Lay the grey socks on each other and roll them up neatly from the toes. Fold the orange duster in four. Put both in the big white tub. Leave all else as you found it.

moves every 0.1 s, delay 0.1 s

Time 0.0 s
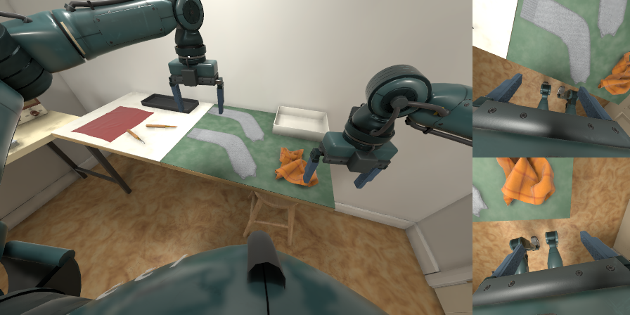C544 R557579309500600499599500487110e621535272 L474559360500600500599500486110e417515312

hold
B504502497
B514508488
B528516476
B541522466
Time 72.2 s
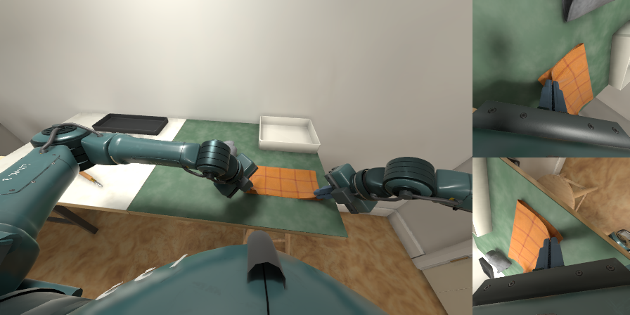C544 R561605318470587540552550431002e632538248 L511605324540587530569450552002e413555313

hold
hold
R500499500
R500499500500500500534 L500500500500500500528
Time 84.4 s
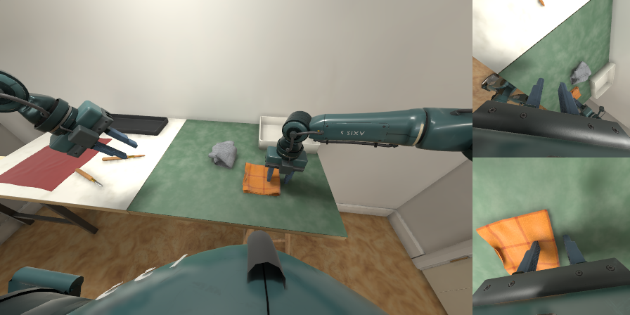C544 R533609334495600501599505485043e597533295 L429572331540586530569450552030e366538252

R496505500500500500461
R498505500
R498505500
R498506500
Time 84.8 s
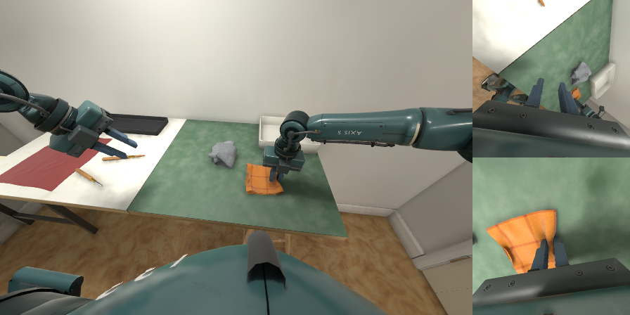C544 R531609334494600502599506485005e596533295 L429572331540586530569450552030e366538252

R497506499
R497506499
R496506500
R495506500
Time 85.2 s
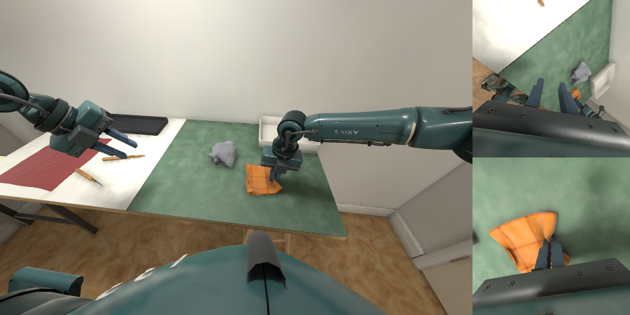C544 R530609335495600502599506485004e595533296 L429572331540586531569450552030e366538252

R496506499
R497506499
hold
hold
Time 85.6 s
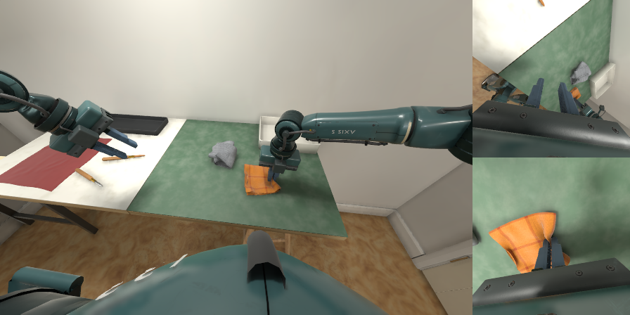C544 R529609335495600502599506485004e594533296 L429572331540586530569450552030e366538252

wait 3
R495492500499501499500
R490477500499503498500
R488466502499504497500
R489464503499506497500
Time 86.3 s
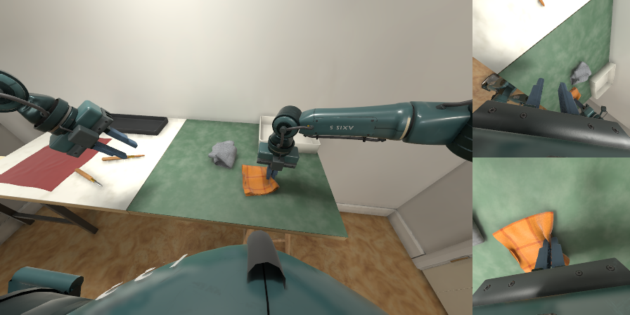C544 R527605335496600501599504483004e592531297 L429572331540586530569450552030e366538252

R492462506500511499500
R496460510501518502500e496478497
R501457515502527504500
R505457520503533506500
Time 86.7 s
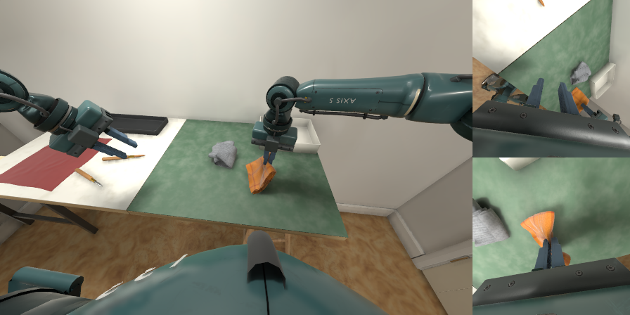C544 R523589337498600501594503467004e588522297 L429572331540586530569450552030e366538252

R509461528506535507500
R512468536508536507500
R514478545510535508500
R517484552512535508500
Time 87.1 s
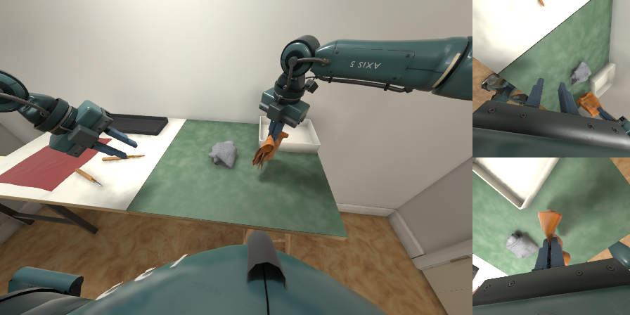C544 R527571351491599514561516422004e590515294 L429572331540586530569450552030e366538252

R518490555513534507500e492496502
R518492556514533506500
R518497556515526503500
R519502557516520501500
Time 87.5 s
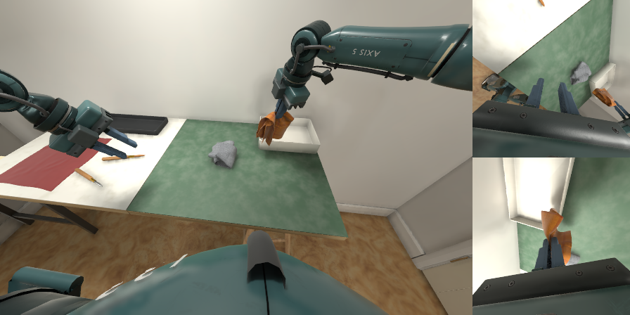C544 R534567371493594533521534408004e587514295 L429572331540586530569450552030e366538252

R519505557516517500500
R518507554516516500500
R514514543513512500500
R509523531509508499500
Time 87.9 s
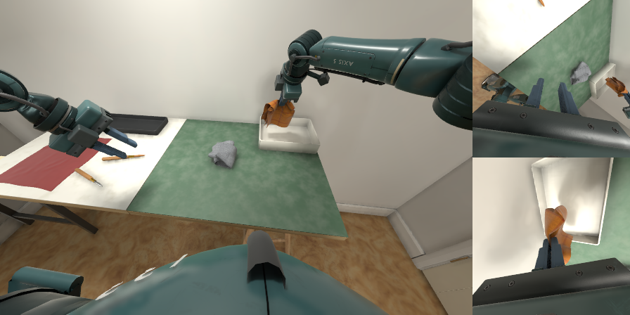C544 R542568395503584553495554416004e578519300 L429572331540586530569450552030e366538252

R504532517
R501538505
R499537495499499500500
R498534487497500500500
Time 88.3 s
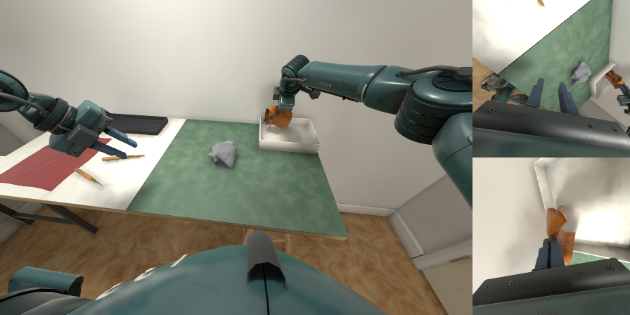C544 R544580404508580559490560421004e573527303 L429572331540586530569450552030e366538252

R497532481496500500500
R496530477496500501500
R497529475496500501500
R497527475496500501500e511500497
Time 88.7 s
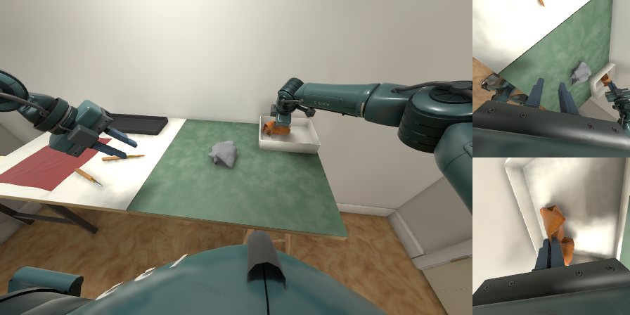C544 R543595395507583555489556418004e579531302 L429572331540586530569450552030e366538252

R497524480
R498518486
R499511492
hold
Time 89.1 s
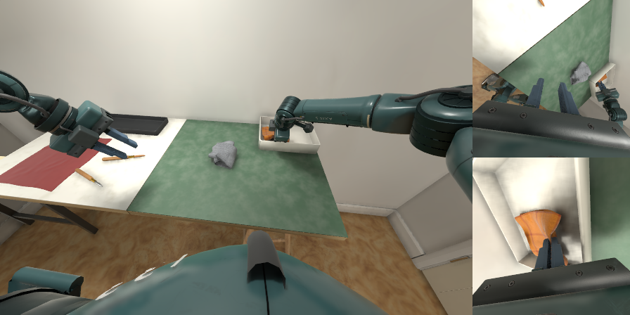C544 R542605387507585553489553416004e581532302 L429572331540586530569450552030e366538252

hold
hold
R500500501500500500516
hold
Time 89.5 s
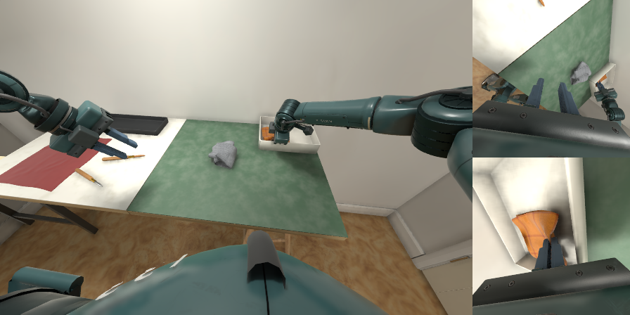C544 R542605387507585553489553416004e581532302 L429572331540586530569450552030e366538252

R500500500
hold
hold
hold
R500500497494500500500
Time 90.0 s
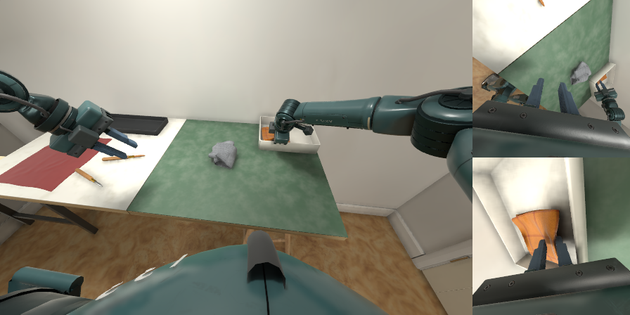C544 R542605387507585553489553416020e581532302 L429572331540586530569450552030e366538252

R500499492484500502500
R498493488480500503500
R498482488485500502500
R497472490492500501500
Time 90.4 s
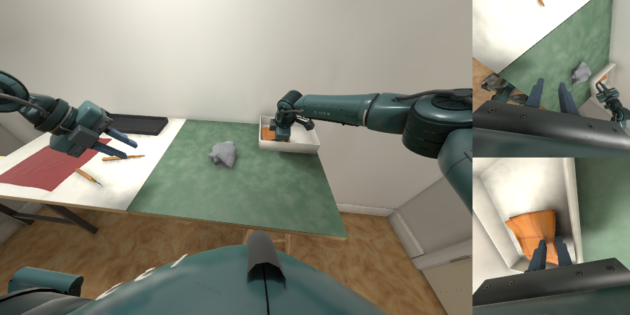C544 R542604384505593537488537408020e579533303 L429572331540586530569450552030e366538252

R499466492496500501500
R499464493497500501500
R499464494498500500500
R499471495
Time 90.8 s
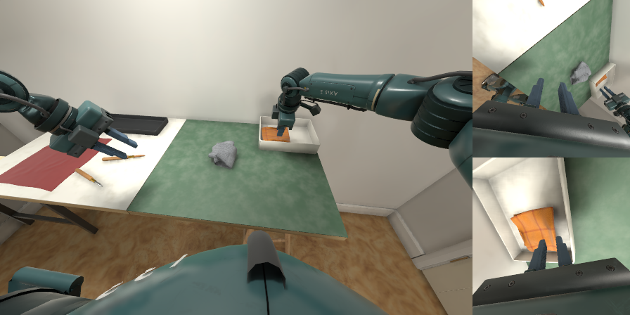C544 R541590380503596528488529405020e579527302 L429572331540586530569450552030e366538252

R500486497
hold
hold
hold
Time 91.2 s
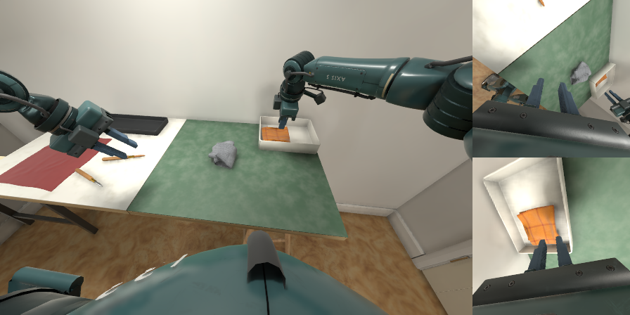C544 R541583379504596528488528405020e580523301 L429572331540586530569450552030e366538252

R487498496498488496540
R473496492497476492540
R466494490497471491540
R468495489497471491540
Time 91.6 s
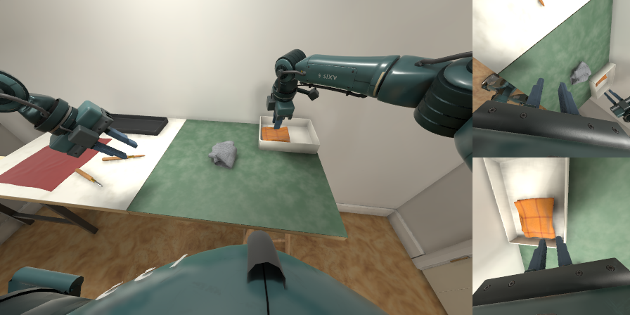C544 R532581376505596526517525405020e575522302 L429572331540586530569450552030e366538252

R468496489497471490540
R467496490497471490540
R466498490498472491540
R465500489500472491540
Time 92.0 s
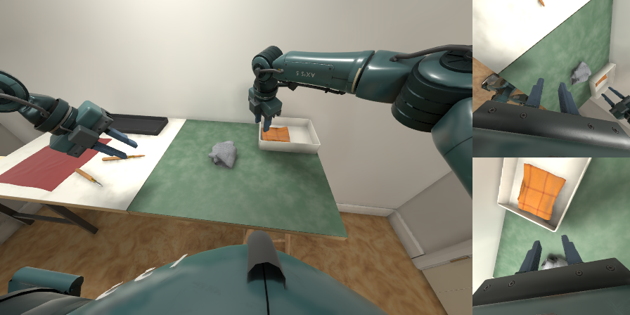C544 R520580372507597525554517417045e568521303 L429572331540586530569450552030e366538252

R463503488502471491540
R461505488504471491540
R461507488504471491540
R461508488504471491533
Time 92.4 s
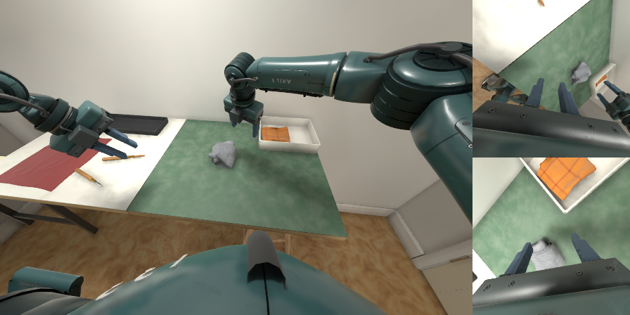C544 R504581367508595532585510448081e560520304 L429572331540586530569450552030e366538252

R461508488504472491500e478497498
R462507488504474492500e478498498
R476503492503483495500
hold
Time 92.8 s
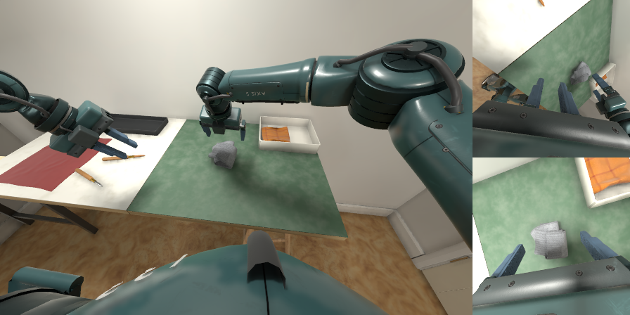C544 R488585362506591540599500487110e549520303 L429572331540586530569450552030e366538252

R500500500
hold
R500503500
R498513501
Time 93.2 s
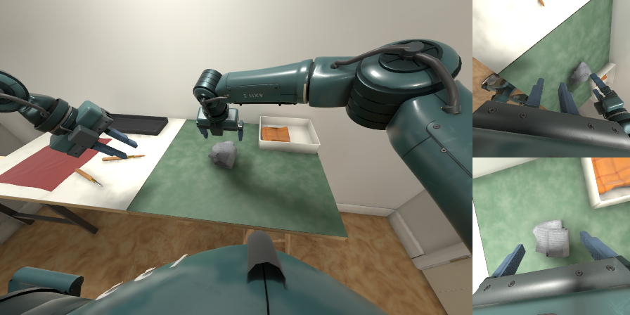C544 R488585362505591540599500487110e549520303 L429572331540586530569450552030e366538252

R497525501
R497529500
R499527500
R499525500
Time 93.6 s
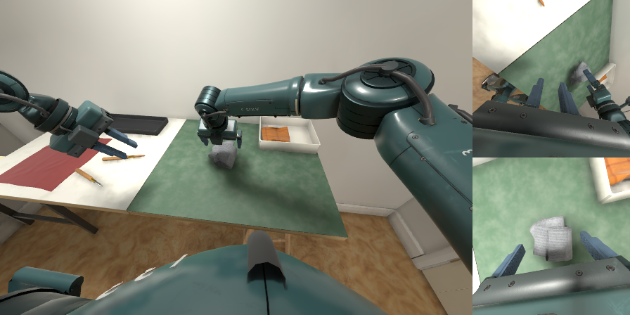C544 R487596362505591540599500487110e547526304 L429572331540586530569450552030e366538252

R499524500
R500524500
R501523500
R500515500
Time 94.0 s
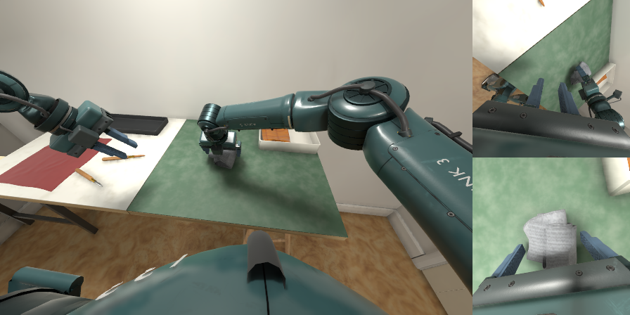C544 R486605362505591540599500487110e546530305 L429572331540586530569450552030e366538252

hold
hold
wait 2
R500500500500500500460
R500500500500500500460
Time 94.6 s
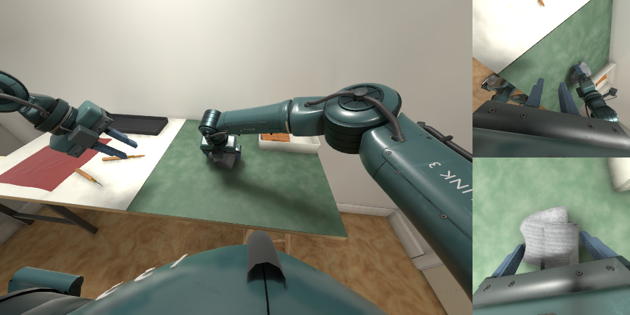C544 R486607362505591540599500487110e546532305 L429572331540586530569450552030e366538252

R500500500500500500460
R500500500500500500460
R500500500500500500460
R500500500500500500490
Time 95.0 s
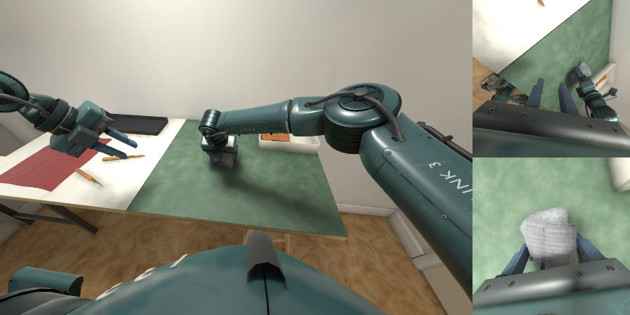C544 R486607362505591540599500487076e546532305 L429572331540586530569450552030e366538252

R500500500500500500490
R500500500500500500490
R500500500500500500490
R500500500500500500490
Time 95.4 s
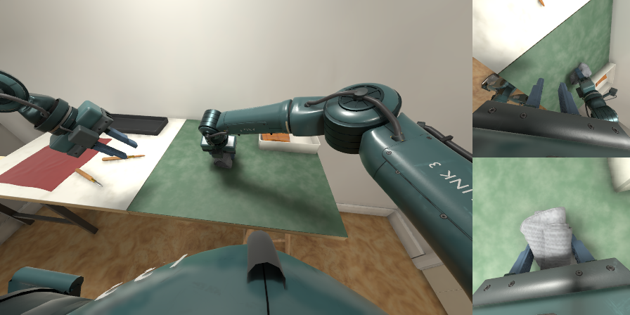C544 R486607362505591540599500487061e546532305 L429572331540586530569450552030e366538252

R500500500500500500490
R500500500500500500490
R500500500500500500490
R500501500500500500490
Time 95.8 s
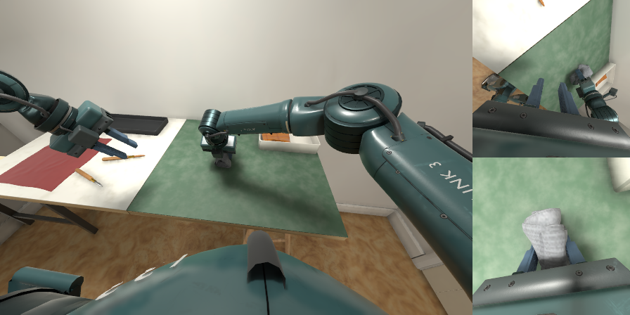C544 R486607362505591540599500487041e546532305 L429572331540586530569450552030e366538252

R500501500500500500490
R500501500500500500490
R500500500500500500490
R500500500500500500490
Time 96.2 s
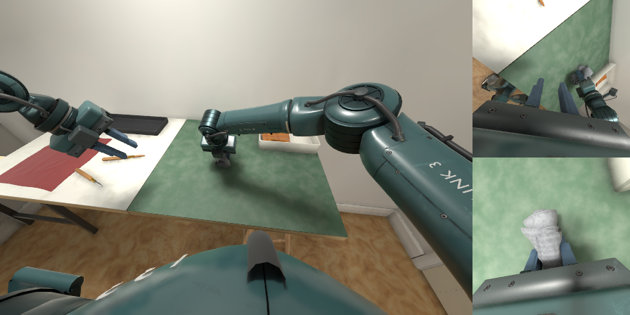C544 R486607362505591541599500487027e546532305 L429572331540586530569450552030e366538252

R501501500500500500490
R501501500500500500490
R500501501500500500490
R500501501500500500490
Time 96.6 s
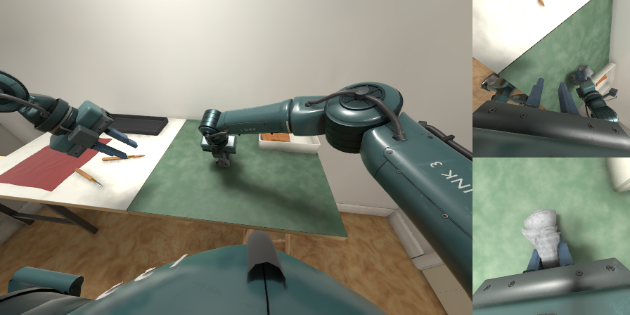C544 R486607362505591541599500487022e546532305 L429572331540586530569450552030e366538252

hold
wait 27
R500486498
R500471497
R500463496
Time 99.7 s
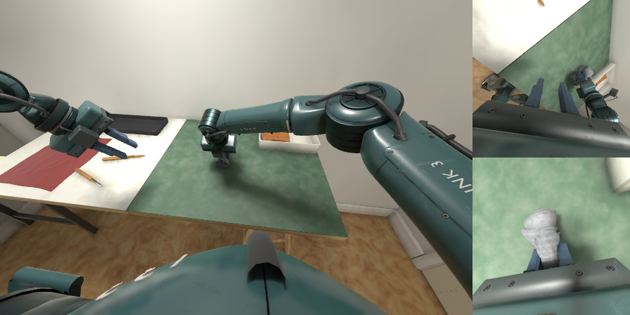C544 R486605362505591541599500487022e546531305 L429572331540586530569450552030e366538252

R500463496
R502466497
R506470500
R515475503
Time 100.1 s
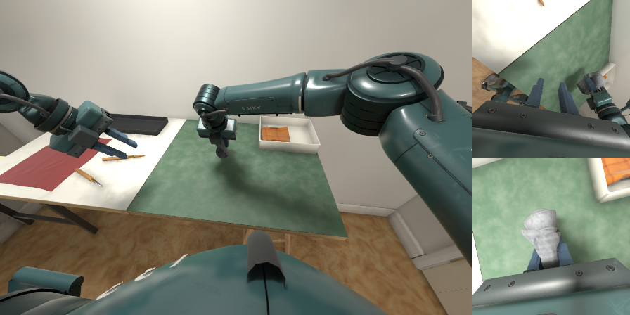C544 R487590360505591541599500487022e549522304 L429572331540586530569450552030e366538252

R523481507
R535489513
R542496516
R547499519
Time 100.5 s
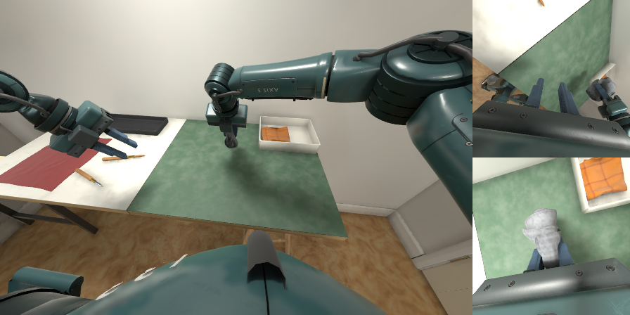C544 R496581363505591541599500487022e557518303 L429572331540586530569450552030e366538252

R548501519
R548501519
R548500518
R548500519
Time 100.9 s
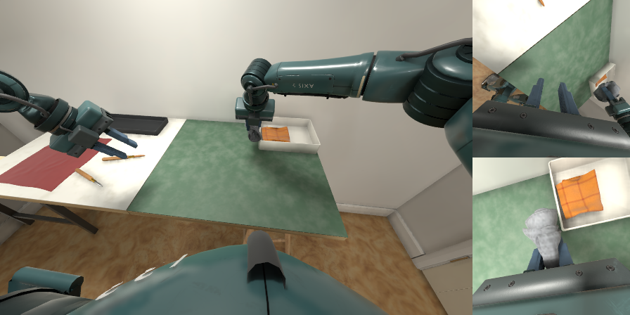C544 R516581371505591541599500487022e571519302 L429572331540586530569450552030e366538252

R548501519
R547501518500500499500
R547500518
R548500519e515504495
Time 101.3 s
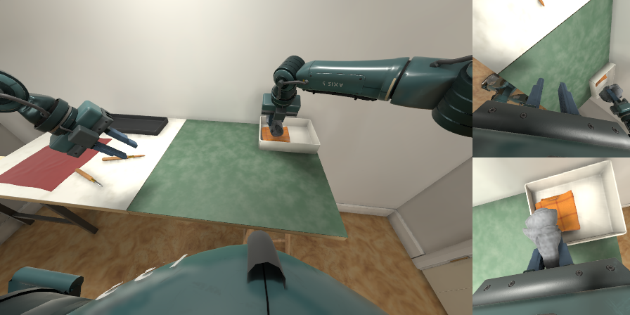C544 R537582379505591541599500487022e582521300 L429572331540586530569450552030e366538252

R548500519
R547501519
R544504517
R536512514
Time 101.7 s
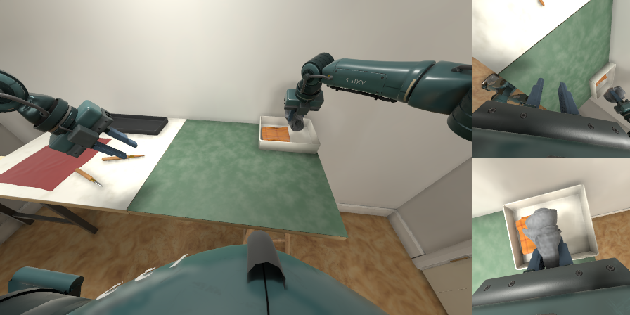C544 R557581387505591541599500487022e588524298 L429572331540586530569450552030e366538252

R525520511
R515529508
R507534506
R503533503
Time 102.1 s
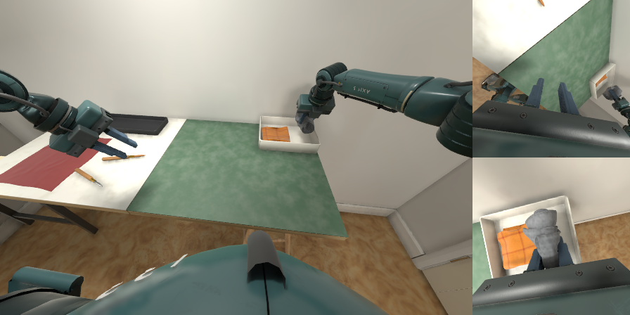C544 R568589392505591541599500487022e589531299 L429572331540586530569450552030e366538252

R501528502
R500524501
R500520500
R501512500
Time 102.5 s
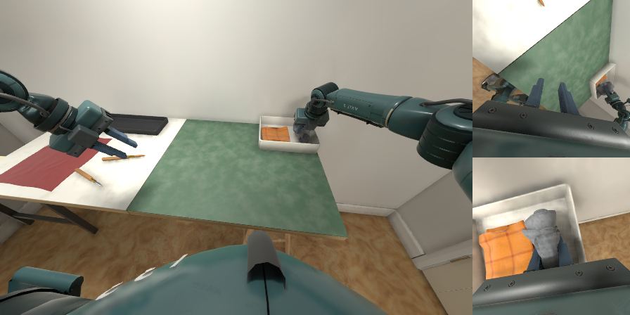C544 R569602394505591541599500487022e587537300 L429572331540586530569450552030e366538252

R500504500499500500500
hold
hold
hold
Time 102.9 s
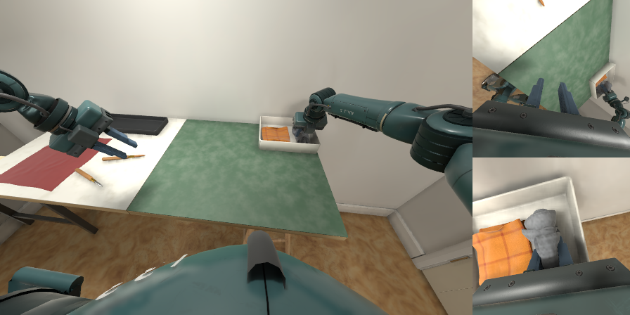C544 R569605394505591540599500487022e586539300 L429572331540586530569450552030e366538252

R500501500500500500540
R500501500500500500540
R500501500500500500540
hold
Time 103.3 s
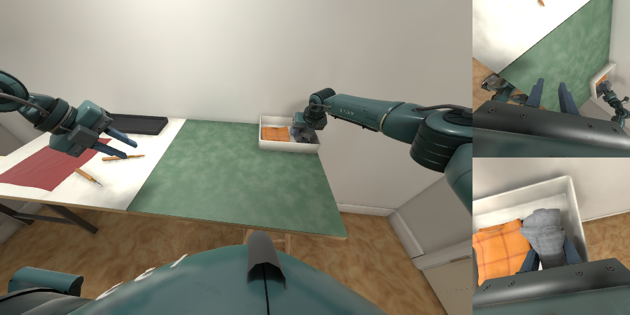C544 R569605393505591540599500487048e586539300 L429572331540586530569450552030e366538252

hold
hold
hold
hold
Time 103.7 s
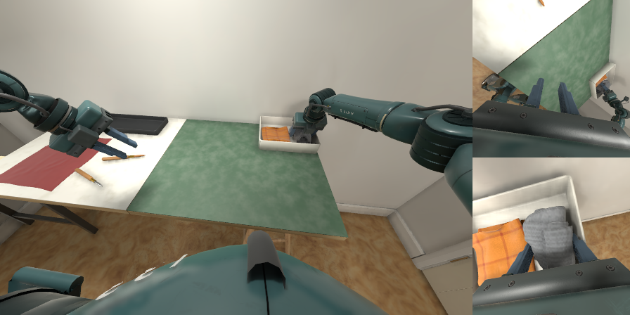C544 R569605393505591540599500487070e586539300 L429572331540586530569450552030e366538252

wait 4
R500497499
R500486494
R499474489
R499468486
